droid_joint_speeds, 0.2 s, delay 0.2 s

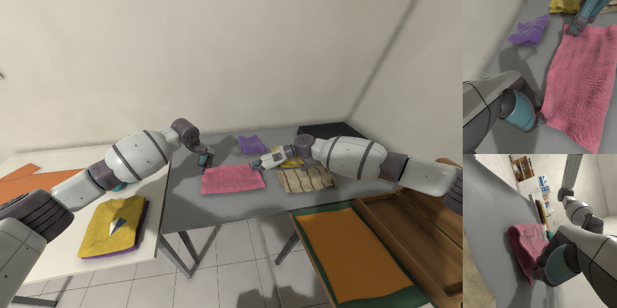R joints 85 61 -80 92 145 -45 -132, 722 -224 840, 51 45 -74, -40 88 26, 0, tips 20 47 154, 30 61 154, 7 61 153. L joints 87 30 -69 92 61 -77 14, 744 30 838, -23 21 -95, -71 64 31, 0, tips 24 -48 153, 31 -64 155, 6 -59 153. Torso joints 451. Base. Head -10 42. Camera 213 -15 1414, 73 -13 -67, -17 -98 0

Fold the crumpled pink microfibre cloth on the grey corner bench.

[0.00, 0.00, 0.00, 0.00, 0.00, 0.00, 0.00, 0.77, 0.000, -0.008, -0.003, 0.001, 0.015, -0.005, 0.001, 0.024, 0.003, 0.00, 0.00, 0.00, 0.00, 0.00, 0.00, 0.00, 0.76, -0.002, 0.013, 0.001, 0.001, -0.007, -0.004, -0.002, -0.019, 0.000, 0.000, 0.000, 0.000, 0.00, 0.00, 0.00]
